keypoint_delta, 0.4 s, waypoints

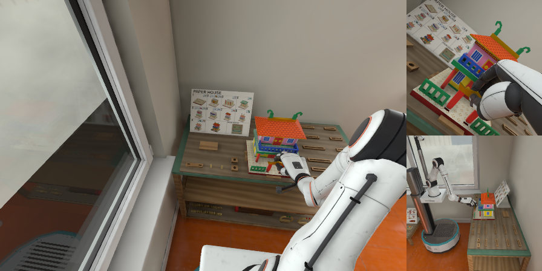R 402 765 542, 4 89 46, 0 -46 89, 0, tips 26 80 166, 30 99 179, 7 97 178, -14 57 94, -30 55 85. Base. Camera 1615, 0 70 72, 100 0 0

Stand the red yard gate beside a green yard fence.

R501506500499501498499501498t501508496i500492498m500497499l500500500 B500500500
